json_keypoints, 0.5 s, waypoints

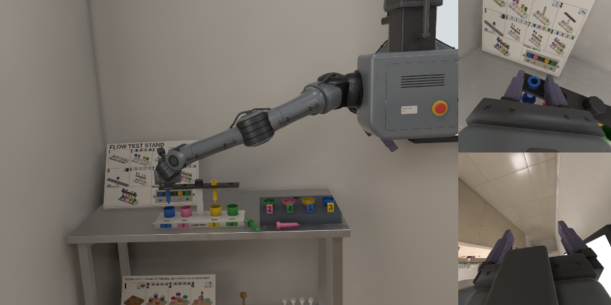R 214 -22 255, -11 -57 -81, 98 -18 0, 94. L 199 849 168, 89 17 -42, 18 -98 -1, 43. Camera -1440 618 606, 98 -1 -20, -2 -100 -5
{"right": {"points": [227.2, 46.3, 352.9, 158.1, -11.8, 255.4, 270.1, -32.8, 255.1]}, "left": {"points": [92.4, 828.9, 218.6, 205.0, 818.3, 167.8, 193.6, 879.8, 168.2]}}

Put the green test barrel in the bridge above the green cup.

{"right": {"points": [226.9, 46.3, 352.8, 157.7, -11.7, 255.4, 269.8, -32.7, 255.0]}, "left": {"points": [66.7, 781.8, 260.5, 171.1, 771.4, 194.4, 158.6, 832.7, 194.8]}}
